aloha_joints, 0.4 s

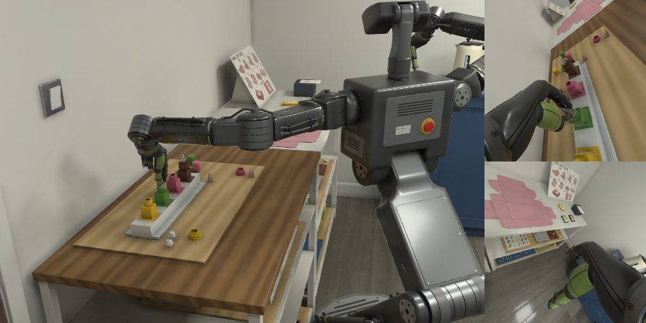R joints -1 114 33 122 -78 74 -136, 382 -308 313, 0 0 -100, 100 0 0, 96, tips 15 -12 123, 21 106 124, 4 106 125, -13 107 122, -28 104 102. L joints 83 120 -87 65 134 -79 -81, 149 703 124, 6 0 -100, -93 35 -5, 9, tips 14 -33 125, 24 -57 125, 6 -57 125, -10 -43 56, -22 -42 51. Torso joints 343. Base. Camera -1220 925 707, 88 -31 -36, -34 -94 -3
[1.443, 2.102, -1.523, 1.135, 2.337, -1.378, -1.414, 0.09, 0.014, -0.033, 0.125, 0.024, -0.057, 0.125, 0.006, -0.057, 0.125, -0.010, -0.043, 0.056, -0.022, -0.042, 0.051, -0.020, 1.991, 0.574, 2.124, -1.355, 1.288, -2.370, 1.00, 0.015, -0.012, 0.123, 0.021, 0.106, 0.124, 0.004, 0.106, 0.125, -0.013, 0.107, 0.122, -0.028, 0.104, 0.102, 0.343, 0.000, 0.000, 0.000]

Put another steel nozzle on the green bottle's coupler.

[1.466, 2.093, -1.579, 1.129, 2.340, -1.355, -1.435, 0.00, 0.017, -0.054, 0.117, 0.021, -0.047, 0.121, 0.006, -0.049, 0.121, -0.010, -0.042, 0.056, -0.022, -0.042, 0.051, -0.025, 1.999, 0.576, 2.121, -1.352, 1.285, -2.369, 1.00, 0.015, -0.012, 0.123, 0.021, 0.106, 0.124, 0.004, 0.106, 0.125, -0.013, 0.107, 0.122, -0.028, 0.104, 0.102, 0.343, 0.000, 0.000, 0.000]
